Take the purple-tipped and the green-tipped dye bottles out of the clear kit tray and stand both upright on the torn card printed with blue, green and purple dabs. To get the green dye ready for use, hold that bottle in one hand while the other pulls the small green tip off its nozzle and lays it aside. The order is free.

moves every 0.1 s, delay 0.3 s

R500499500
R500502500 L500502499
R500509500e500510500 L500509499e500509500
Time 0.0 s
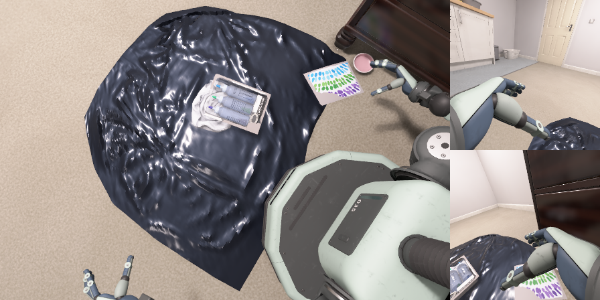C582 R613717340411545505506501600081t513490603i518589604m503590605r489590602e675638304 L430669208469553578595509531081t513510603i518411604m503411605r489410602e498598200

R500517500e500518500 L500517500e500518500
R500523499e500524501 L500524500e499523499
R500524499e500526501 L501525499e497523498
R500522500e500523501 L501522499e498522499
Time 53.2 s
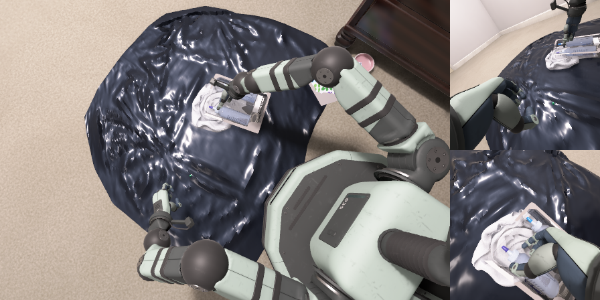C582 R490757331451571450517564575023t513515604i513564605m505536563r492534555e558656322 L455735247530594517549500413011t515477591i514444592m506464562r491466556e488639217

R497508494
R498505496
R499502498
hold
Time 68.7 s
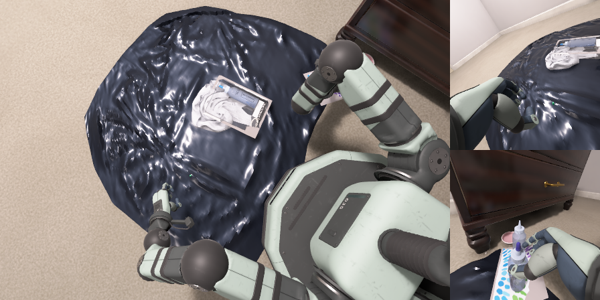C582 R592744354511571569599501484028t512511604i513567605m505536562r492534555e560649322 L455735247530594517549500413011t515477591i514444592m506464562r491466556e488639217

R498471485
R498464487
R499460490
R499460492
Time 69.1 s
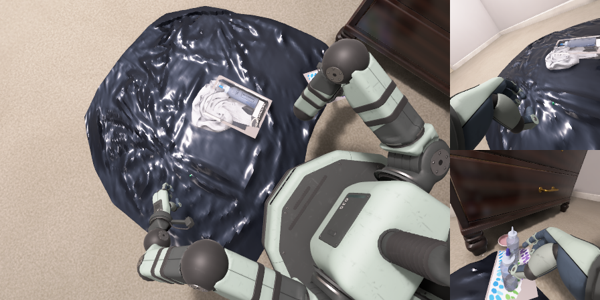C582 R591736348510571569599501484028t512511604i513567605m505536562r492534555e560643319 L455735247530594517549500413011t515477591i514444592m506463562r491466556e488639217

R500463494e518468488
R500472496
R500481498
R500490499
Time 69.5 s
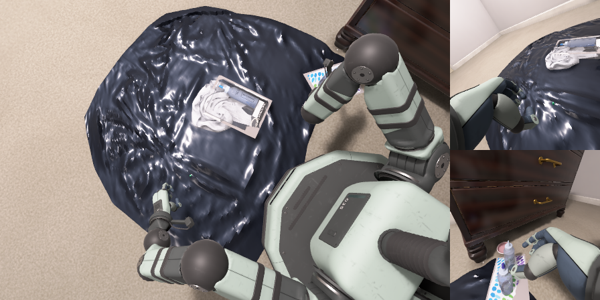C582 R590719343510571569599501485028t512511604i513567605m505536562r492534555e565627313 L455735247530594517549500413011t515477591i514444592m506464562r491466556e488639217

hold
hold
hold
hold
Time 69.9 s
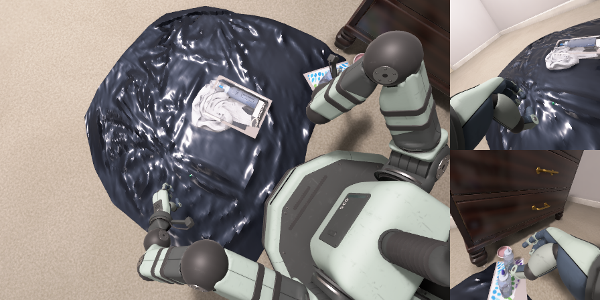C582 R590712342510571569599501484028t512511604i513567605m505536562r492534555e570619310 L455735247530594517549500413011t515477591i514444592m506463562r491466556e488639217

hold
hold
hold
hold
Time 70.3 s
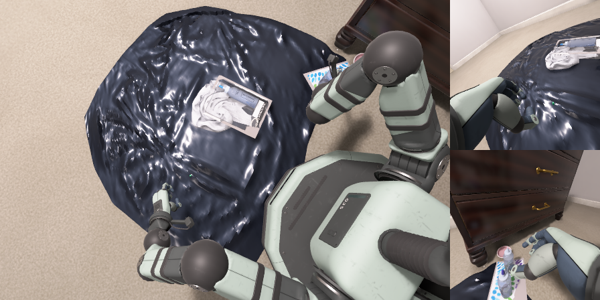C582 R590712342510571569599501484028t512511604i513567605m505536562r492534555e570619310 L455735247530594517549500413011t515477591i514444592m506463562r491466556e488639217

hold
hold
hold
hold
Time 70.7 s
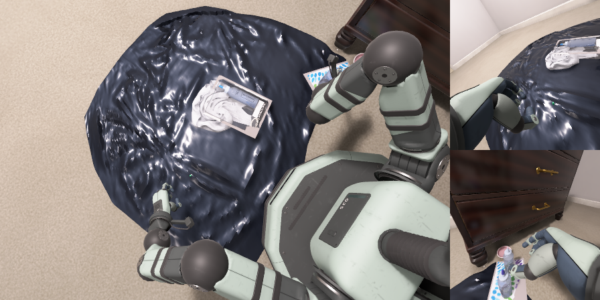C582 R590712343510571569599501484028t512511604i513567605m505536562r492534555e570619310 L455735247530594517549500413011t515477591i514444592m506463562r491466556e488639217

done
